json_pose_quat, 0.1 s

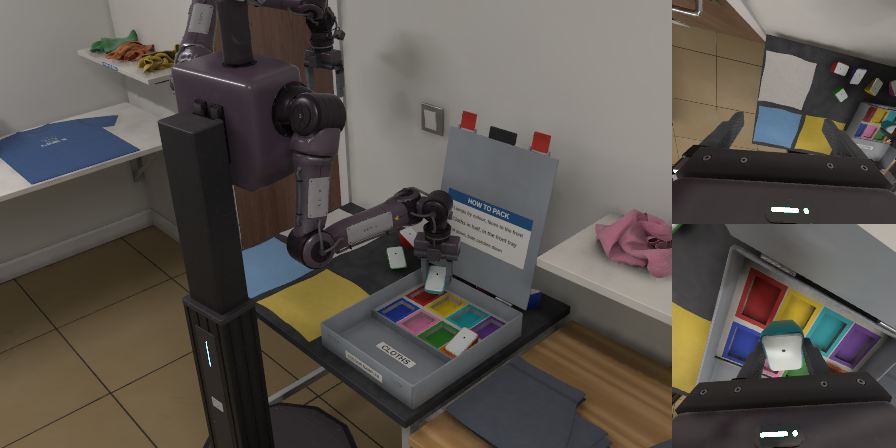R 308 -380 117, 0 1 -100, 40 -91 0, 49. L 491 160 478, 0 0 -100, 0 -100 0, 110. Base. Camera -971 -1297 1137, 62 62 -48, 68 -73 -6
{"right": {"position": [0.308, -0.380, 0.117], "rotation": [0.002, -0.978, -0.207, -0.002], "gripper": 0.049}, "left": {"position": [0.491, 0.160, 0.478], "rotation": [0.000, -1.000, 0.000, 0.000], "gripper": 0.110}, "base": [0.000, 0.000, 0.000]}

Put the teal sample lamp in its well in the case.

{"right": {"position": [0.314, -0.406, 0.116], "rotation": [0.000, -0.992, -0.129, -0.001], "gripper": 0.046}}
